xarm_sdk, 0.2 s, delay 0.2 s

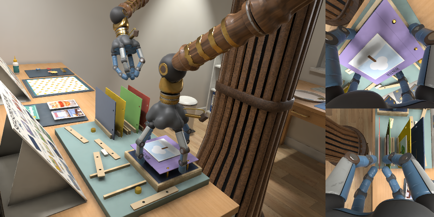R 427 -266 226, 6 57 -82, 73 -59 -36, 25, tips 0 -23 178, 23 0 178, 0 22 179, -22 0 179. L 519 128 81, -1 0 -100, 2 100 0, 173, tips 0 96 179, 82 -1 179, 0 -96 179, -83 -1 179. Base. Camera 979 675 531, -58 -72 -38, -80 59 10
right.set_servo_cartesian([426.8, -265.8, 225.9, -156.5, -26.9, 39.8])
right.set_gripper_position(111)
right.move_thumb(0.0, -23.0, 178.4)
right.move_index(22.7, 0.4, 178.5)
right.move_middle(-0.1, 22.1, 178.9)
right.move_ring(-22.2, 0.1, 179.0)
left.set_servo_cartesian([519.0, 128.1, 81.0, -179.8, -0.4, 179.1])
left.set_gripper_position(752)
left.move_thumb(0.0, 96.1, 179.1)
left.move_index(82.3, -1.0, 178.9)
left.move_middle(0.0, -96.4, 179.0)
left.move_ring(-82.8, -0.9, 178.9)
base.move(0.0, 0.0, 0.0)

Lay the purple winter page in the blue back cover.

right.set_servo_cartesian([426.6, -265.3, 226.1, -156.5, -26.9, 39.8])
right.set_gripper_position(109)
right.move_thumb(0.0, -22.8, 178.3)
right.move_index(22.6, 0.5, 178.5)
right.move_middle(-0.2, 21.8, 179.0)
right.move_ring(-22.1, 0.2, 179.0)
left.set_servo_cartesian([518.9, 128.4, 72.4, -179.8, -0.3, 179.1])
left.set_gripper_position(688)
left.move_thumb(0.0, 90.0, 180.2)
left.move_index(74.6, -1.2, 179.0)
left.move_middle(0.0, -87.5, 180.6)
left.move_ring(-75.6, -1.2, 179.1)
base.move(-0.1, -0.1, 0.0)
